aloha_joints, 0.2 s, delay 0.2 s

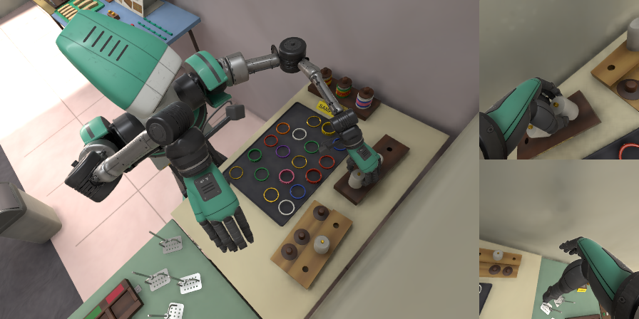R joints 133 6 -76 52 -106 102 -128, 586 -17 472, 0 0 -100, 99 -17 0, 96, tips 15 -12 123, 21 106 124, 4 106 125, -13 107 122, -28 104 102. L joints 89 73 -81 93 71 -55 29, 598 397 99, 0 -1 -100, -100 -6 0, 39, tips 15 -21 124, 22 -75 126, 4 -73 125, -12 -67 122, -27 -70 109. Torso joints 203. Base. Camera 799 -31 985, -51 16 -85, 58 79 -20
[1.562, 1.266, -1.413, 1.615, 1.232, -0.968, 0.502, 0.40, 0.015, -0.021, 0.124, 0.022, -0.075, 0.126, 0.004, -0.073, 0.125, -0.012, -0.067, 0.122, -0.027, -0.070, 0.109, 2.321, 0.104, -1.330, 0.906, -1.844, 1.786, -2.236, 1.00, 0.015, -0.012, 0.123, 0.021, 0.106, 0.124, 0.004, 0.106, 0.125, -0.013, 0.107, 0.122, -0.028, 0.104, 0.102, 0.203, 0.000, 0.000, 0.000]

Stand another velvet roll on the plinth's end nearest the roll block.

[1.577, 1.260, -1.498, 1.603, 1.217, -0.903, 0.523, 0.25, 0.018, -0.050, 0.115, 0.021, -0.054, 0.121, 0.004, -0.063, 0.123, -0.012, -0.067, 0.122, -0.027, -0.069, 0.109, 2.322, 0.095, -1.331, 0.891, -1.845, 1.783, -2.243, 1.00, 0.015, -0.012, 0.123, 0.021, 0.106, 0.124, 0.004, 0.106, 0.125, -0.013, 0.107, 0.122, -0.028, 0.104, 0.102, 0.203, 0.000, 0.000, 0.000]
